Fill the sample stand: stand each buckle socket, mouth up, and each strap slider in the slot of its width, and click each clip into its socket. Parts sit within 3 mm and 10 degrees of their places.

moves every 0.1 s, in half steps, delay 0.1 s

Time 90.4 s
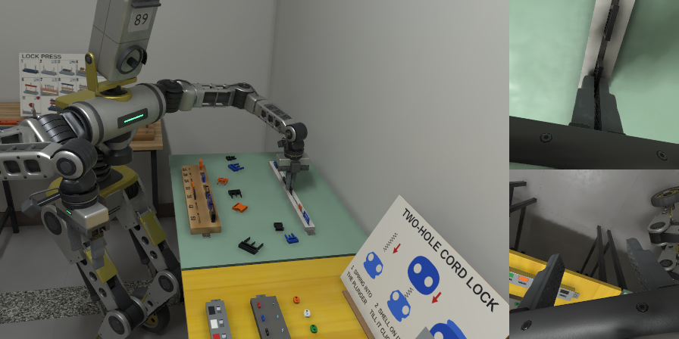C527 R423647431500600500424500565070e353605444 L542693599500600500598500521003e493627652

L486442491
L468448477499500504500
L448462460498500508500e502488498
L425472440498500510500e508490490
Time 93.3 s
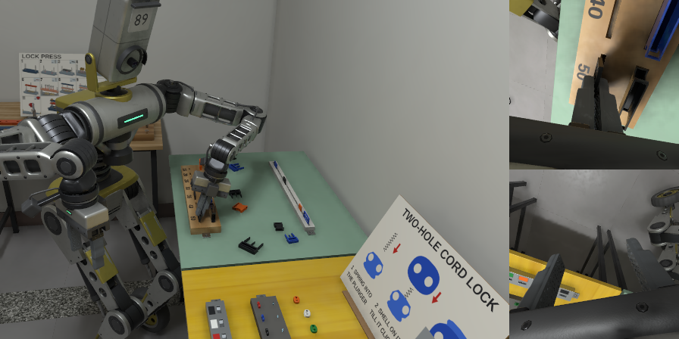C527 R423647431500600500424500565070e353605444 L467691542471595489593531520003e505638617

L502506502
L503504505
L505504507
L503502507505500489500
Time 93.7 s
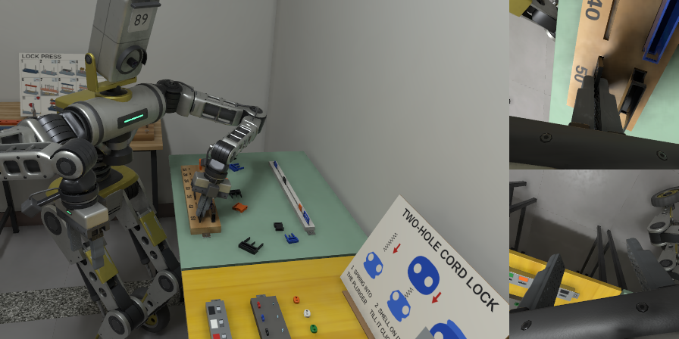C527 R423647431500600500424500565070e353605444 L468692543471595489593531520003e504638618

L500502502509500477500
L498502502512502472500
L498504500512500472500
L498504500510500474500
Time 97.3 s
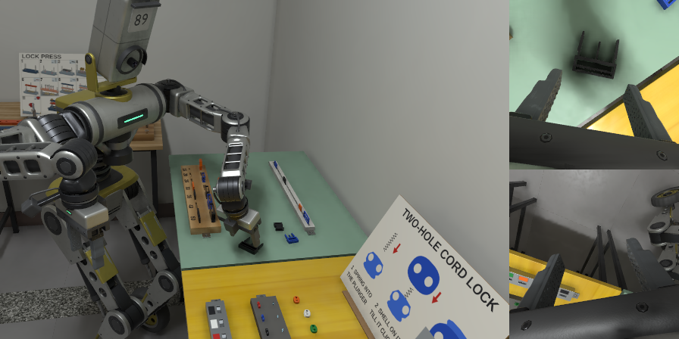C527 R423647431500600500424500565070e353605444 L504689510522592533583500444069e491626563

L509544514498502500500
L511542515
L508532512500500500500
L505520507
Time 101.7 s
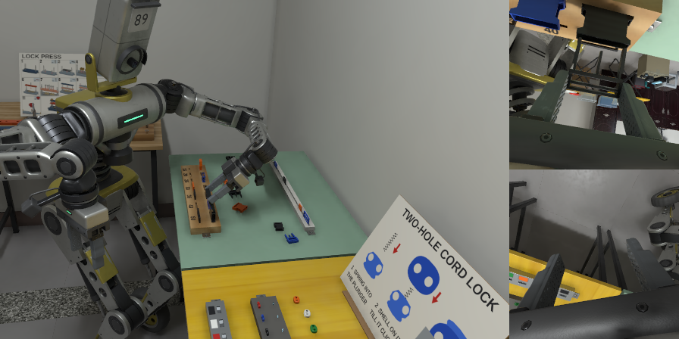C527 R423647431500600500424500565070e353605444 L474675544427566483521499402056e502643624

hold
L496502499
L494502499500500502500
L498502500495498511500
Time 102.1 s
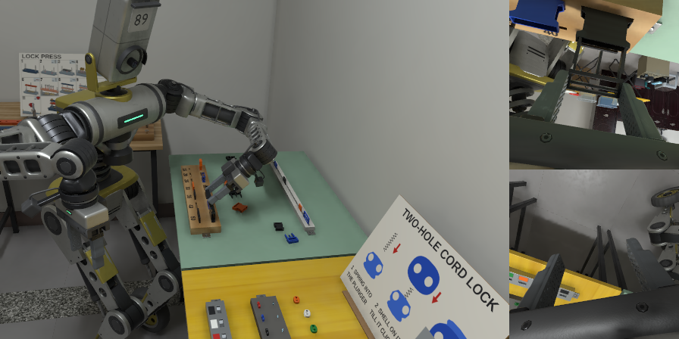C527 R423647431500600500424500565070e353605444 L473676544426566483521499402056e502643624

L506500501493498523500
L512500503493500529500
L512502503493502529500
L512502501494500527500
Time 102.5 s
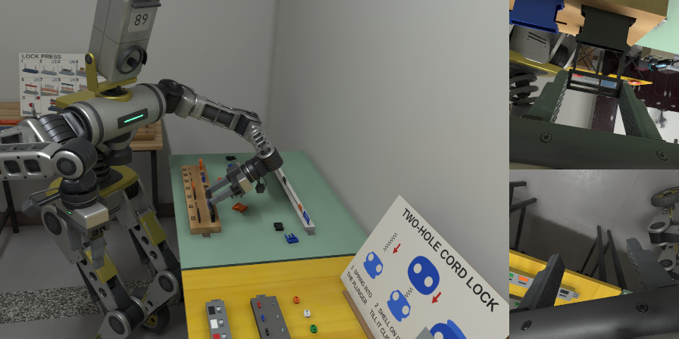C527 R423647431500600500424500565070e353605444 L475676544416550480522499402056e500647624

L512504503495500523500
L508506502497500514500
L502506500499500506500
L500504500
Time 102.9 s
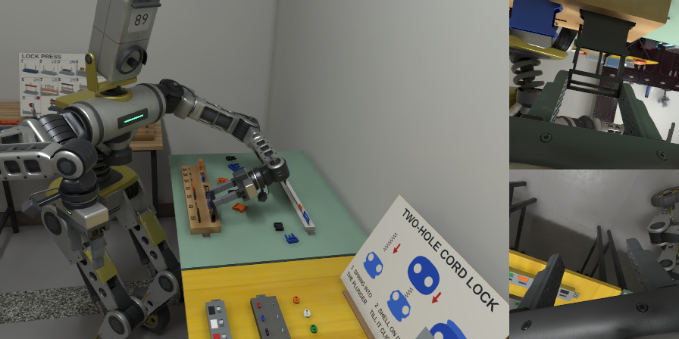C527 R423647431500600500424500565070e353605444 L477677545410539479522499402056e499650623

hold
hold
hold
L500508500
L500518500
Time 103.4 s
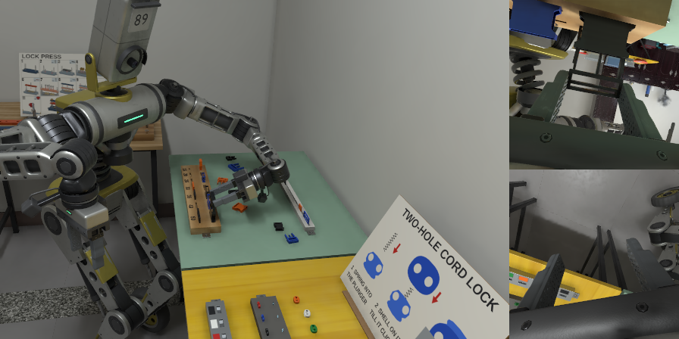C527 R423647431500600500424500565070e353605444 L477678545410539479522499402056e499650623

L500522500
L500520500
L500518500
L500516500
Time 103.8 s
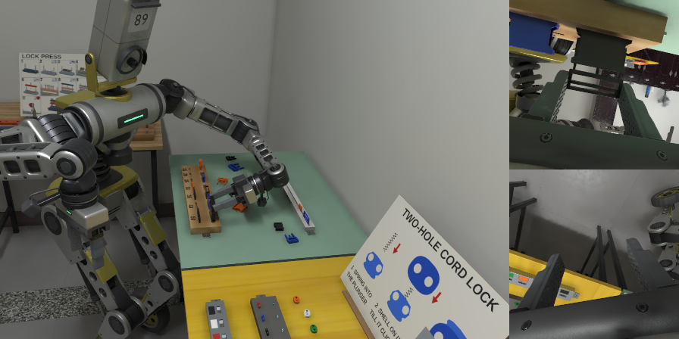C527 R423647431500600500424500565070e353605444 L477682545410539479522499402056e498652622

L500514500
L500516500
L500522500
L500524500
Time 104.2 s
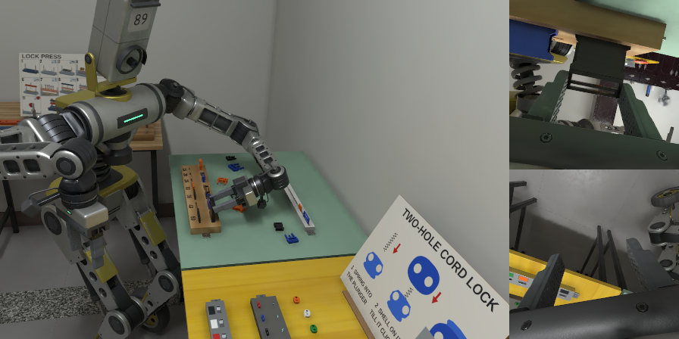C527 R423647431500600500424500565070e353605444 L477682545410538480522499402056e498653621

hold
hold
L498514500
L498506500501500494510
L498504500501500496508
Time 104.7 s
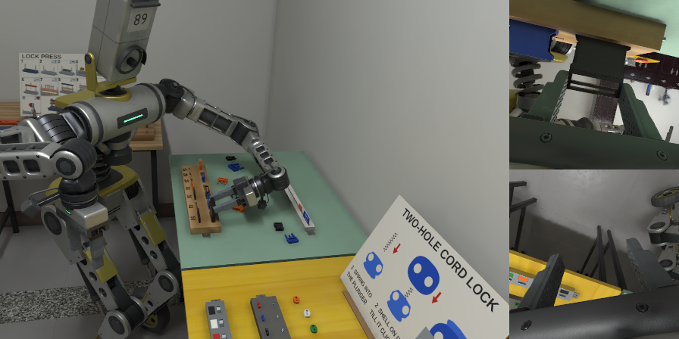C527 R423648431500600500424500565070e353606444 L477683545410538480522500402061e498653622

L500494500
L508488502e505486503
L518480504
L527472506500498498500
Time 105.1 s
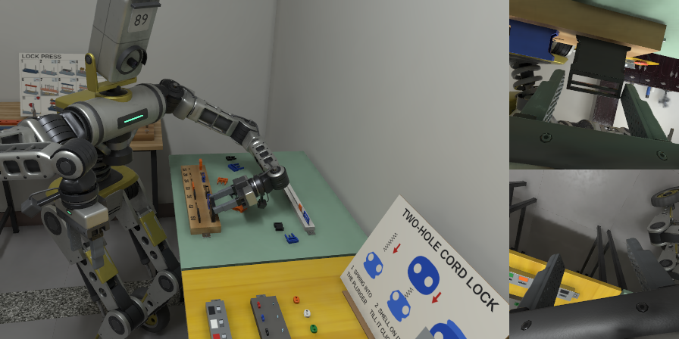C527 R423647431500600500424500565070e353605444 L478682545410539480522499402064e499651622

L533468507503498497500
L538478506514494493500
L544494504525490489500
L560508505539482480500
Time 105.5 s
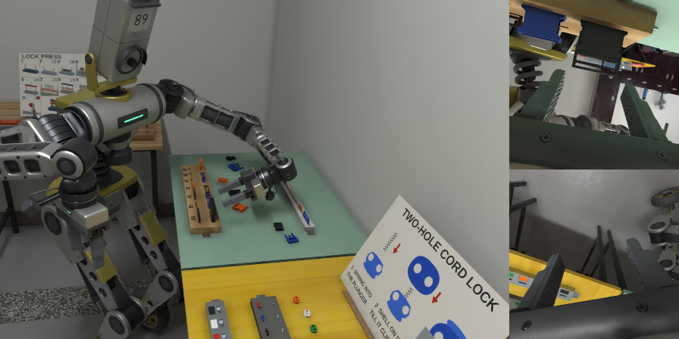C527 R423647431500600500424500565070e353605444 L485676546413544479525505403064e501646621

L576514507551472472460
L592514508559462466460
L602514510561456464460
L607514509558450462490
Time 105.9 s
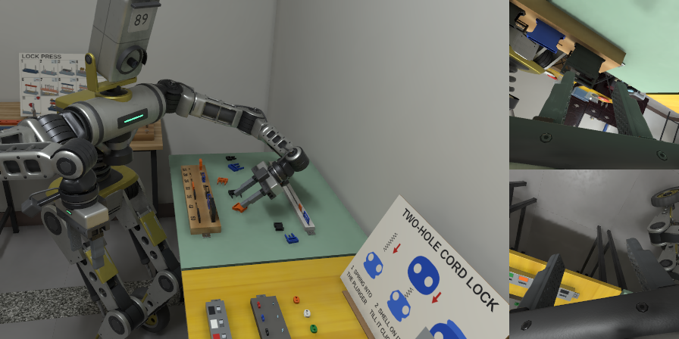C527 R423647431500600500424500565070e353605444 L502679548429568483549532419024e505637618

L608514510554444459500
L608514510548440458500
L610512512545438457500
L608510512537436455500
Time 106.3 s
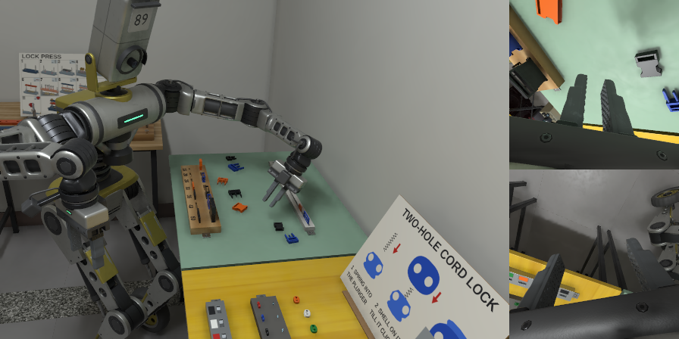C527 R423647431500600500424500565070e353605444 L525682550458590490585535462017e507629613

L605508509530436456500
L592508508521442460500
L576506507514452464500
L552504505508468475500
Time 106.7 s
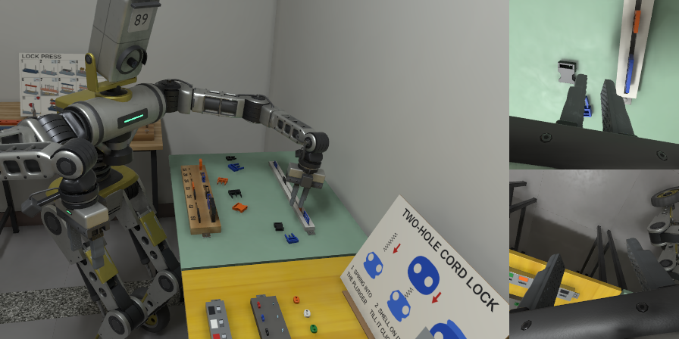C527 R423647431500600500424500565070e353605444 L546683552490599498599510509017e507625610

L530502503503480484500
L515502499
L504502499500498498500
hold
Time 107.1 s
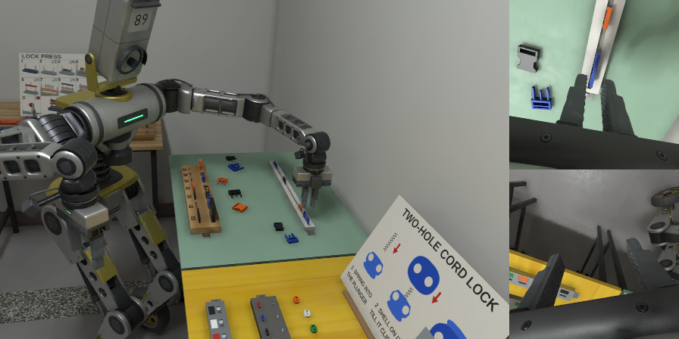C527 R423647431500600500424500565070e353605444 L552684552500600500598500522017e507625609

hold
hold
L500510500
L500522502
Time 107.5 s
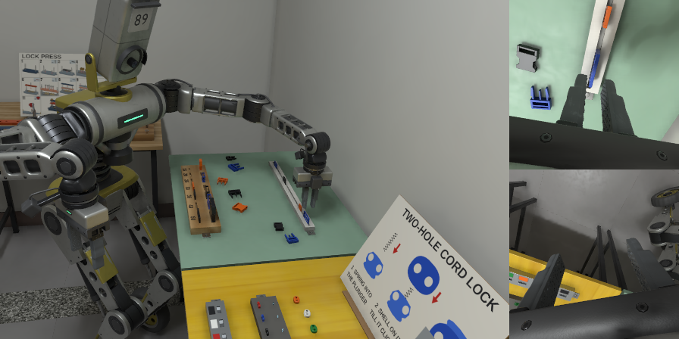C527 R423647431500600500424500565070e353605444 L552684552500600500598500522017e507625609

L500540502
L500550502
L500544500
L500528500
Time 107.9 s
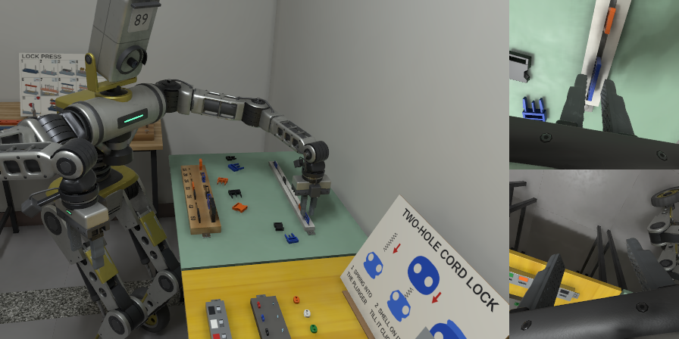C527 R423647431500600500424500565070e353605444 L552693552500600500598500521017e507629608

L500514500
hold
hold
L500500500500500500482
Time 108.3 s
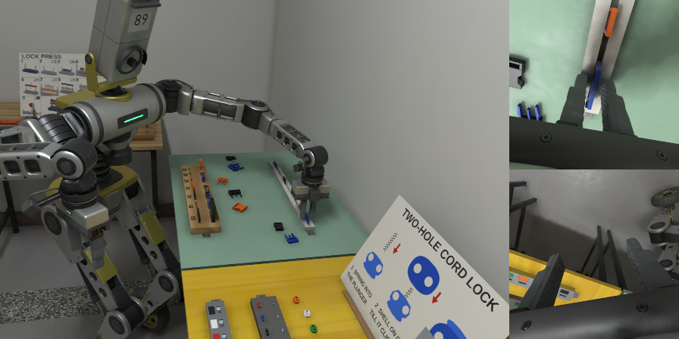C527 R423647431500600500424500565070e353605444 L552695552500600500598500521017e507630608

hold
hold
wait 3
L500486500
L500472500
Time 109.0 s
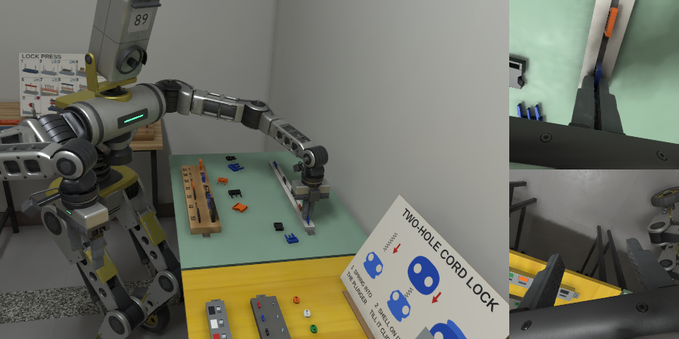C527 R423647431500600500424500565070e353605444 L552695552500600500598500521003e507630608

L496454501
L485446501
L465454502499500504500e502472527
L440470503498500508500
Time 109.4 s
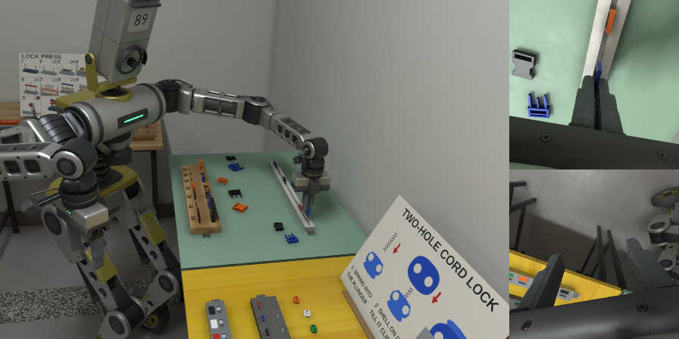C527 R423647431500600500424500565070e353605444 L550685552500600500598500521003e507625612

L412482507498500510500
L390484508495500511500
L375484509495500513500
L369484510495500515500
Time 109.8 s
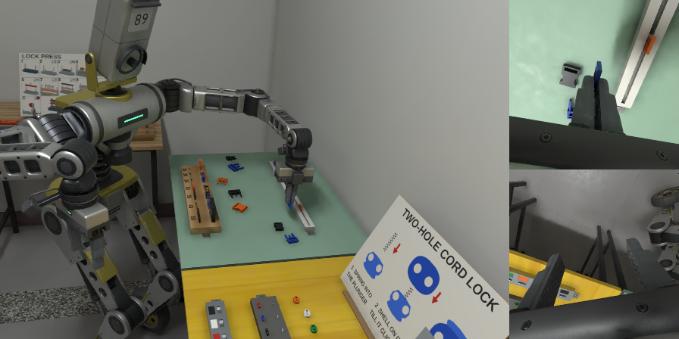C527 R423647431500600500424500565070e353605444 L531681554494600497597507521003e506623624

L367484509495500515500
L365484509495500515500
L365484509495500513500
L367484507495500513500
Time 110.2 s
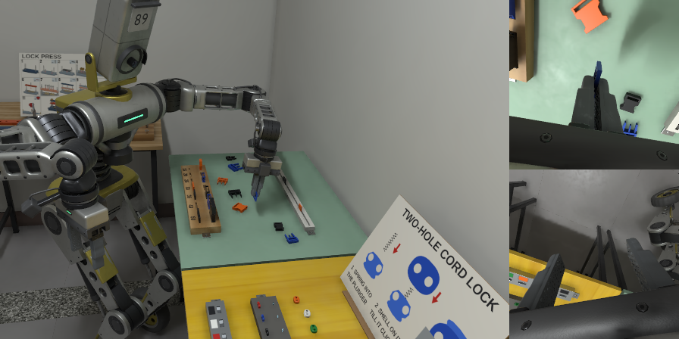C527 R423647431500600500424500565070e353605444 L502677556484599493596517521003e503624633

L369484508495500515500e495494515
L373486509495500515500e496496507
L388492506495500513500
L411506505495500511500
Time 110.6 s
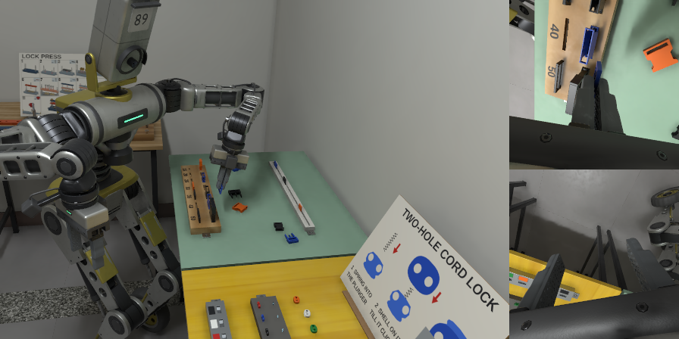C527 R423647431500600500424500565070e353605444 L475674559476596490594526520003e503624635

L440540503
L465568502499500504500
L484568500
L494550499
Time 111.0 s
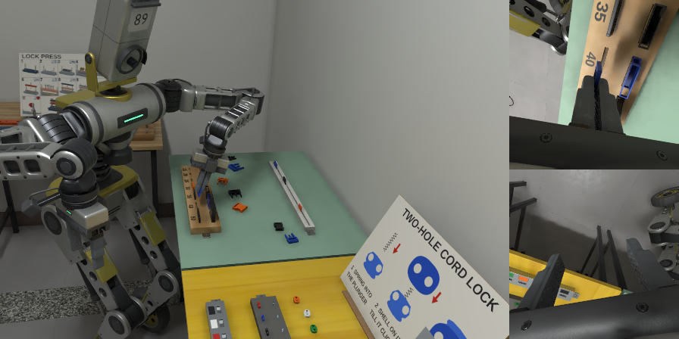C527 R423647431500600500424500565070e353605444 L464684559471595489593531520003e502630634

L500526500
L502510500
hold
hold
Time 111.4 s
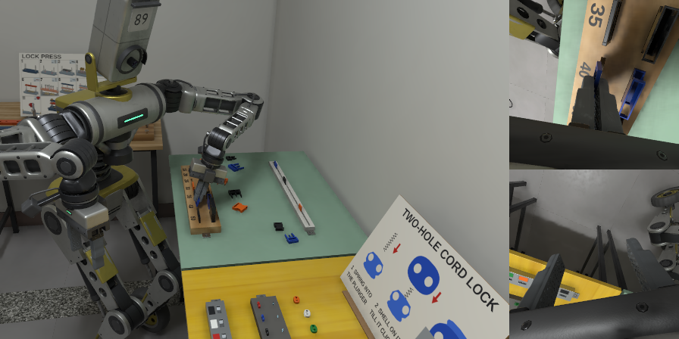C527 R423647431500600500424500565070e353605444 L464689559471595488593531520003e502632634

L500504498
L500510498
L500512498
L500508500
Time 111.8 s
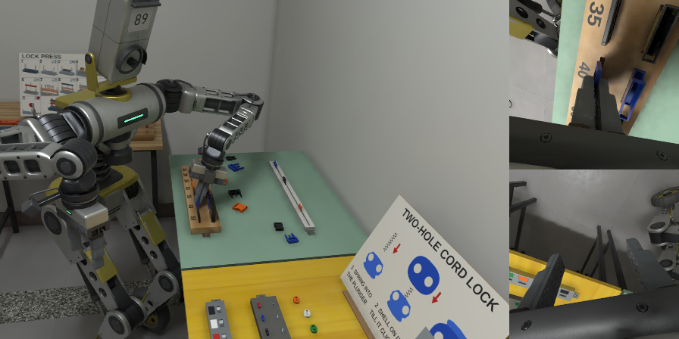C527 R423647431500600500424500565070e353605444 L464690559471595489593531520003e502633634

L500506500
L502504500
L503502505
L504502509500500498500
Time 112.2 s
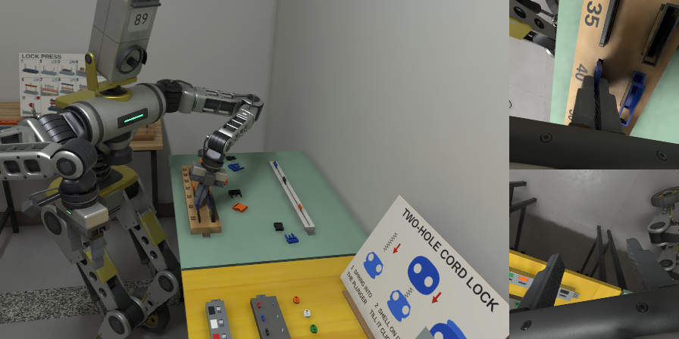C527 R423647431500600500424500565070e353605444 L464691559471595488593531520003e502633634

L501502506505500489500
L500502502511500478500
L500504500514500472500
L498504500512500472500e517494440
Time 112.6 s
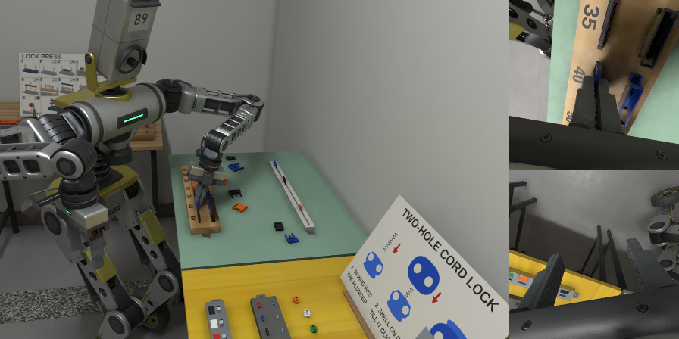C527 R423647431500600500424500565070e353605444 L464692560481598493596520521003e504633628

L498504500510500474500
L498506498509500477500
L498508498507500485500
L500506498
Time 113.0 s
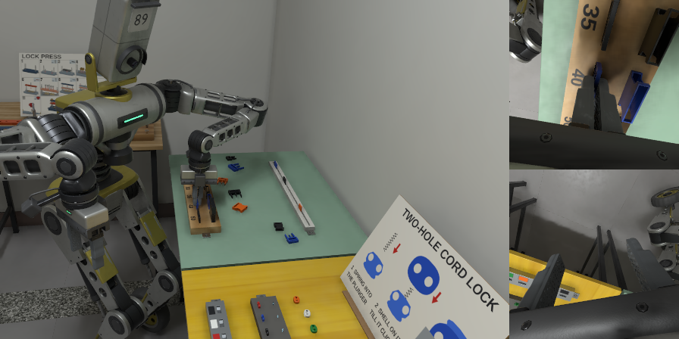C527 R423647431500600500424500565070e354605444 L463693560499600500598501522003e506633618

L500504500500500500500
hold
hold
L500500500500500500510
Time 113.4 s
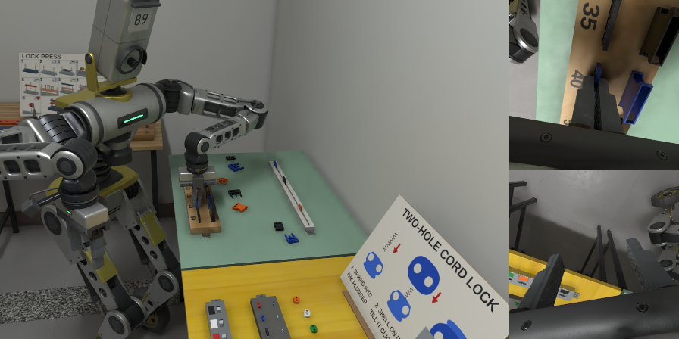C527 R423647431500600500424500565070e353605444 L463693559500600500598500522003e506633618

L500500500500500500508
hold
hold
L500498500
L500488500
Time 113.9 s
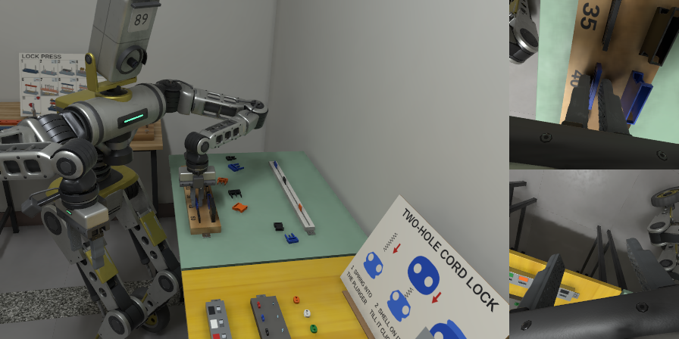C527 R423647431500600500424500565070e353605444 L463693559500600500598500522011e506633618

L500478500
L502466500
L508462502502496502500
L526468504507486508500
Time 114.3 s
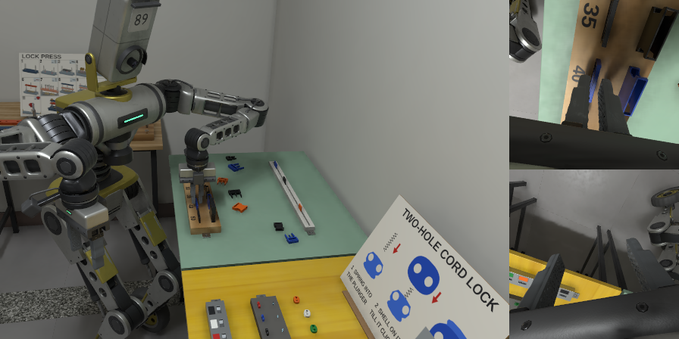C527 R423647431500600500424500565070e353605444 L464688560500600500598500522011e506629618

L548480505511474515538
L576486509518458520500
L600488512525448526500
L614496513531442527500
